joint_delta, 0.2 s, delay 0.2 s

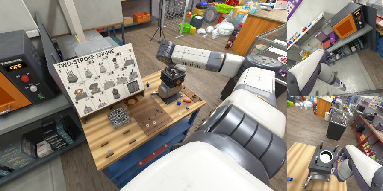R joints 10 82 -15 107 45 -104 136, 422 -602 228, 25 -12 -96, -44 -90 -1, 0, tips 18 38 105, 19 57 107, 7 44 64, -10 41 57, -21 41 52. L joints -7 88 55 110 93 -100 19, 394 467 515, 0 0 -100, -100 0 0, 96, tips 15 12 123, 21 -106 124, 4 -106 125, -13 -107 122, -28 -104 102. Torso joints 775. Base. Head -44 47. Camera 107 -56 686, 49 -48 -73, -70 -72 0

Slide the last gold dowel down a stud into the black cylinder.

R491497496499495510508500t499500500i500499499m500501502r500501501l500500501 L500501500500500501500500 B500500500
